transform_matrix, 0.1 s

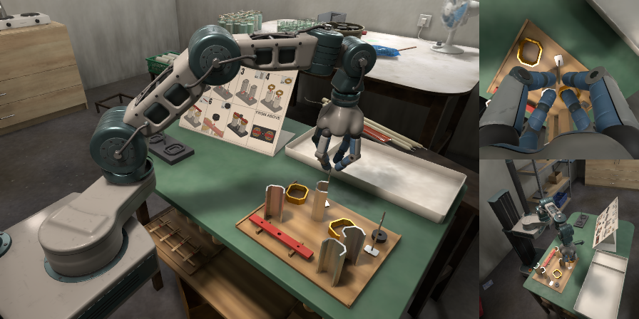R 561 -307 152, 0 0 -100, -26 -97 0, 21, tips 0 -20 157, 20 0 158, 0 20 158, -20 0 158. Base. Camera -123 -501 602, 68 48 -55, 58 -82 0
matrix: 0.965 -0.262 -0.002 0.561 -0.262 -0.965 0.001 -0.307 -0.002 0.000 -1.000 0.152; gripper: 0.021; thumb: 0.000 -0.020 0.157; index: 0.020 0.000 0.158; middle: 0.000 0.020 0.158; ring: -0.020 0.000 0.158
base: 0.000 0.000 0.000

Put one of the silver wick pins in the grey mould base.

matrix: 0.965 -0.262 -0.001 0.561 -0.262 -0.965 0.000 -0.307 -0.001 0.000 -1.000 0.134; index: 0.020 0.000 0.157; middle: 0.000 0.020 0.157; ring: -0.020 0.000 0.157
